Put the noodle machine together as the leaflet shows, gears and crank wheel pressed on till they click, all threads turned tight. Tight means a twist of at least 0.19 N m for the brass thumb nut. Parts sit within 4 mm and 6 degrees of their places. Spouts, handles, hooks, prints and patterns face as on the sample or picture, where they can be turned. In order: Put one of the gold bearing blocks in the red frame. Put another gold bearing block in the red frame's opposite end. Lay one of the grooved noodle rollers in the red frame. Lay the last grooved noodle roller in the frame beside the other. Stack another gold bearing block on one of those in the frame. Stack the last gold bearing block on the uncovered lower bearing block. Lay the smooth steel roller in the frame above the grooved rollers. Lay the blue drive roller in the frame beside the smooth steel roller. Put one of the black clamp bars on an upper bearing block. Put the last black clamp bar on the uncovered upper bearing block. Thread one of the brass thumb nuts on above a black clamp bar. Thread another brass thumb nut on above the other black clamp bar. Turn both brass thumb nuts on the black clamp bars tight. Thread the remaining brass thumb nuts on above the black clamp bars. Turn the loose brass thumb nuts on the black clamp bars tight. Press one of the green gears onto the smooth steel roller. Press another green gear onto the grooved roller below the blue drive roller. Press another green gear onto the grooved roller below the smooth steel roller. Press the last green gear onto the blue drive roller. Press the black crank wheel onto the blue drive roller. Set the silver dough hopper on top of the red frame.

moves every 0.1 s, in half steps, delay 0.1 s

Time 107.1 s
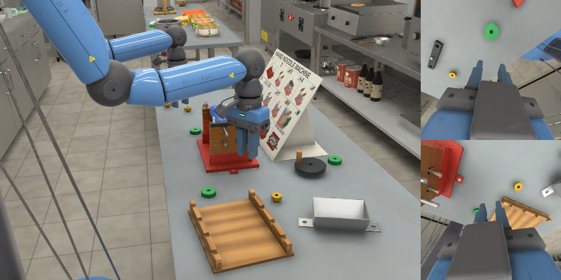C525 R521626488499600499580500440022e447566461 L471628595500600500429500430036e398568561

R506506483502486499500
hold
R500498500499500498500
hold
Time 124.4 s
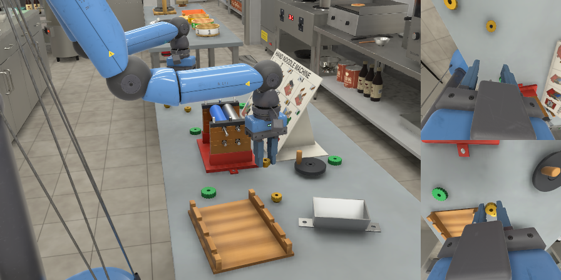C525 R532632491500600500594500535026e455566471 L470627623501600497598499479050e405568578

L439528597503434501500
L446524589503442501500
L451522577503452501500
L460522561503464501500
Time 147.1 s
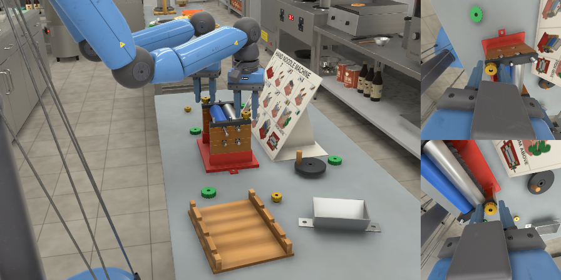C525 R522613526500600500599500489036e455563484 L494613560500600500599500489036e415566561

R500500500500386500500 L500498500500386500500
R499500498500386500500 L500498500500386500500
R499498498500386500500 L500500500502386499500
R500498500500392500464 L499500498502394499465
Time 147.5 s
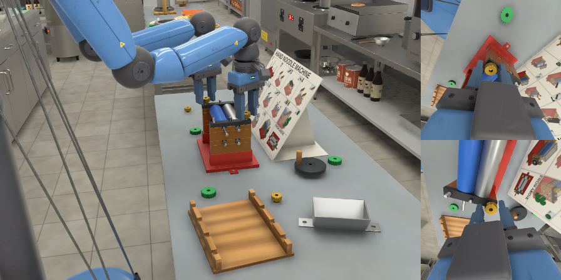C525 R523613526500600500572500569036e455563484 L494613560500600500572500569036e415566561

R500500500500432500500 L497500499500434500500
L498500501500476500500
hold
hold
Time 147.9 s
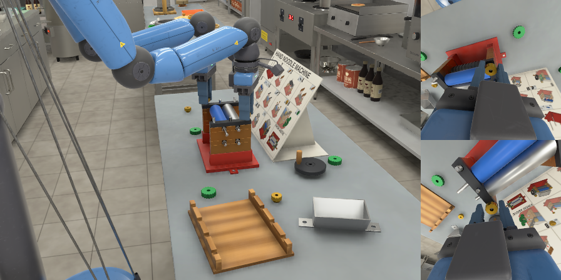C525 R523613526500600500529500596036e455563484 L493613560500600500528500596026e414566561

hold
hold
hold
hold
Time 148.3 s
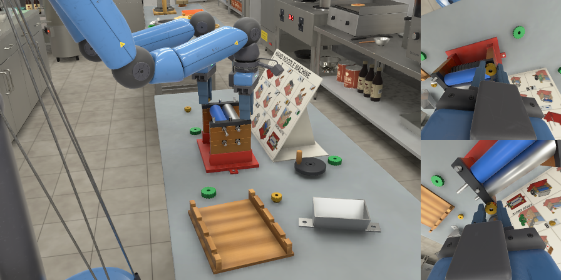C525 R523613526500600500529500596026e455563484 L493613560500600500528500596026e414566561

hold
R499498498500508500500 L499500498500508500500
R499498498500548500500 L499500498500548500500
R499498498500592500500 L499500498500592500500
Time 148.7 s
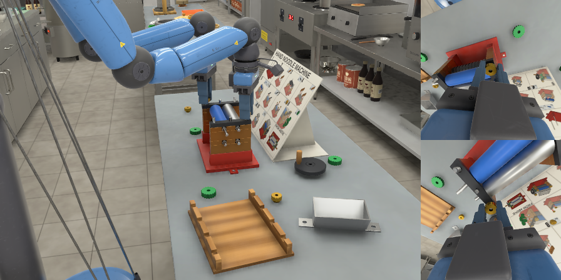C525 R523613526500600500536500593026e455563484 L493613560500600501535500594026e414566561

R499498498500610500500 L499500498500612500500
R499498498500614500500 L499500498500614500500
R499498498500614500500 L499500498500614500500
R500498500500614500500 L499500498500616500500
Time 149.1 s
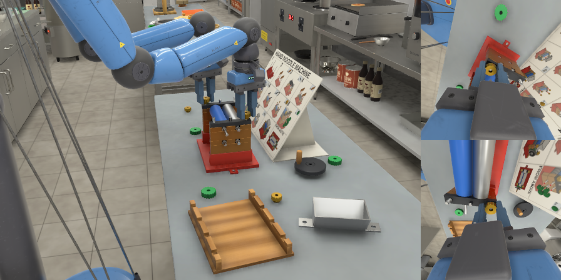C525 R522613526500600500593500537026e455563484 L494613561500600500593500537026e414566561

R500498500500616500500 L498500496500616500500
R502498499500616500500 L498500496500614500500
R502498499500614500500 L498500496500614500500
R502498499500614500500 L496500497500616500500
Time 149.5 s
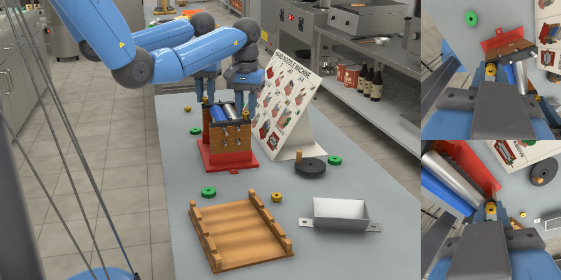C525 R522613526500600500588500453026e455563484 L494613561501600500588500453026e414566561

R502498499500616500500 L496500497500616500500
R504500498500616500500 L496500497501616502500
R504500498500614500500 L496500497501614502500
R504500498499616498500 L496500497501614502500
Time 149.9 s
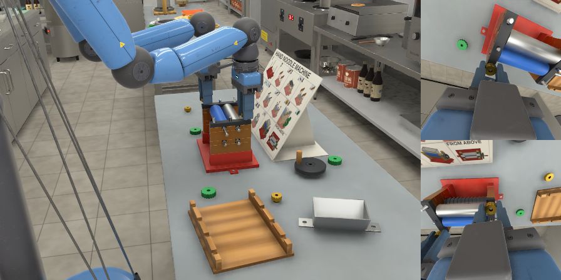C525 R522613526499600500520500402026e455563484 L494613560501600500520500402026e414566561

R504500498499616498500 L495500498501616502500
R503500496500616500500 L496500500501616502500
R503500496500614500500 L496500500501614502500
R504500495497614499500 L496500500501614502500
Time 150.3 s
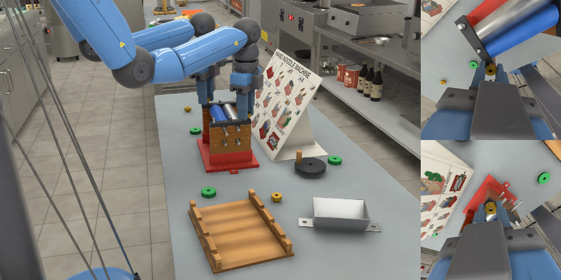C525 R522613527499600501438500422026e455563484 L494613560500600500438500421026e414566561

R503500496497616499500 L496500500501616502500
R502500495500616500500 L496500500501616502500
R502500495500616500500 L496500502502614499500
R502500495498616501500 L498500501502614499500
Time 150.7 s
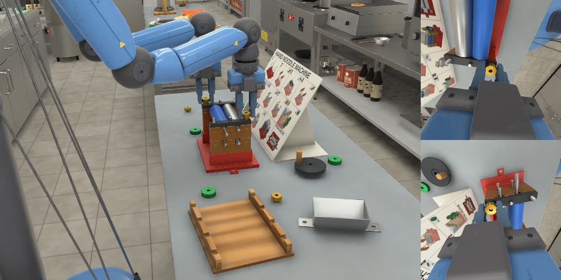C525 R522613527500600501400500497026e455563484 L494614560500600499400500497026e415566561

R502500495498614501500 L498500501502614499500
R500500496498606501500 L498500501502608499500
R500500496498566501500 L498500501500566500500
R500500496498524501500 L498500501500524500500
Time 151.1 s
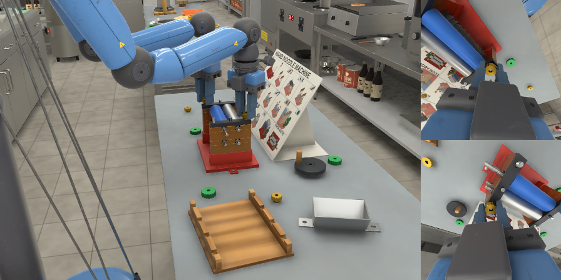C525 R523613527500600501428500569026e455563484 L494614560500600500428500570025e414566561

hold
hold
R500500496498500501510 L500500500500498500510
hold
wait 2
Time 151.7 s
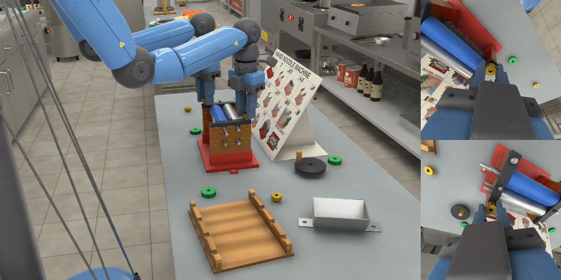C525 R523613527500600501432500573026e455563484 L494614560500600500431500573025e415566561

hold
R499498498500498500500
R498498501500490500500 L498498501500492500500
R498500501500452500500 L498498501500452500500
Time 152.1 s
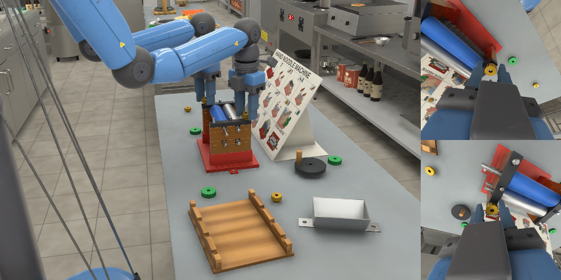C525 R523613526500600500431500573036e455563484 L494614560500600500431500573035e415566561

R500500500500408500500 L500500500500408500500
R500500500500390500500 L500500500500390500500
R500500500500386500500 L499500498500386500500
R499498498500384500500 L499500498500384500500
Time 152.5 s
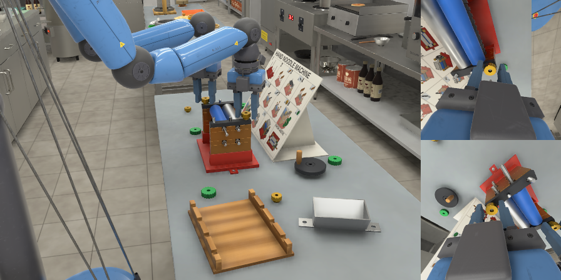C525 R523613526500600500403500524036e455563484 L493614560500600500403500524035e414566561

R499498498500384500500 L500498500500386500500
R500500500500386500500 L500498500500386500500
R498500501500386500500 L500500500500384500500
R498498501500386500500 L500500500500386500500
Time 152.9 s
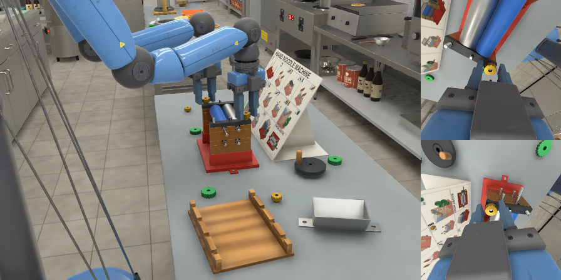C525 R523613526500600500420500441036e455563484 L493614560500600500420500441035e414567561

R500500500500386500500 L500500500500386500500
R500500500500384500500 L500500500498386501500
R500500500500384500500 L500498500498386501500
R500500500500386500500 L500498500500386500500
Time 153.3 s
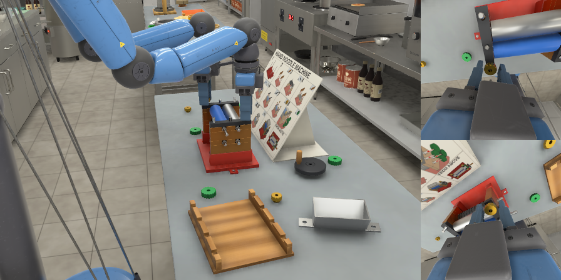C525 R522613526500600500494500400036e455563484 L493614560500600500494500400035e414567561

R500500500500386500500 L500500500500384500500
R500498500500386500500 L499500498500384500500
R500498500500386500500 L499500498500386500500
R499498498500384500500 L498500501500386500500
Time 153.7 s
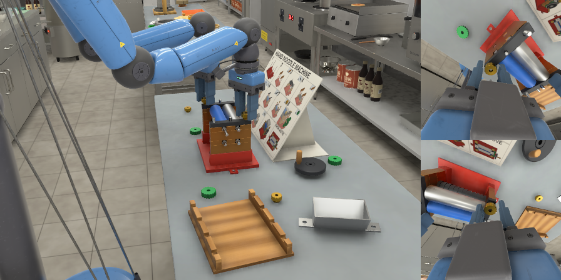C525 R523613526500600500572500431036e455563484 L494614560500600500573500431035e414566561

R499500498499386498500 L498500501500386500500
R500500500499386498500 L500498500500384500500
R500500500500386500500 L500498500500386500500
R500500500500384500500 L500500500500386500500
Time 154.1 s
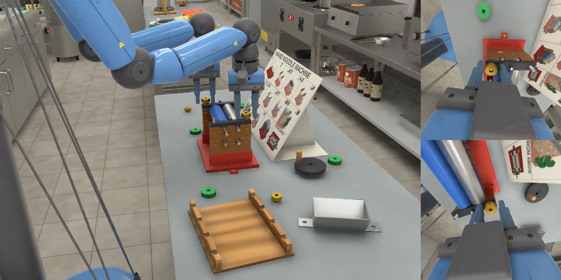C525 R523613526501600500599499511036e455563484 L493614560500600500599500511035e414567561

R500500500500384500500 L500500500500384500500
R498498501500386500500 L500498500500384500500
R500498500500394500464 L500498500500394500465
R500500500500434500500 L500500500500434500500
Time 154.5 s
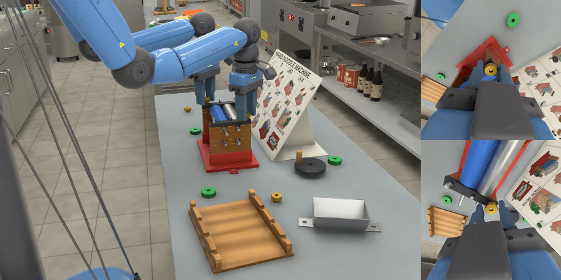C525 R523613526500600500555500583036e455563484 L494614560500600500555500584035e414566561

R500500500500476500500
hold
hold
hold
